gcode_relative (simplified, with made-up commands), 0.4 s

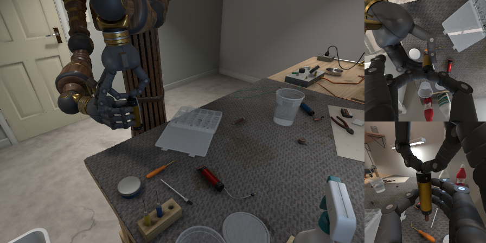R 716 88 249, 39 92 0, 92 -39 0, 22, tips 0 -20 144, 23 19 146, 0 19 146, -23 19 146. L 715 85 297, 0 2 -100, -39 92 2, 2, tips 0 12 128, 23 -85 142, 0 -8 130, -23 -80 144. Camera 1251 217 543, -85 2 -53, 5 100 -4

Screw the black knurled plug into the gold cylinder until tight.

T1 G91 G1 X0.0 Y0.0 Z0.0 A0.0 B0.0 C0.0 S6.9
T2 G91 G1 X0.0 Y0.0 Z0.0 A0.0 B0.0 C0.0 S11.2
T2 M100 (thumb) 0.0 5.9 1.3
T2 M100 (middle) 0.0 -6.9 1.8
T2 M100 (ring) 0.0 -1.0 -0.6
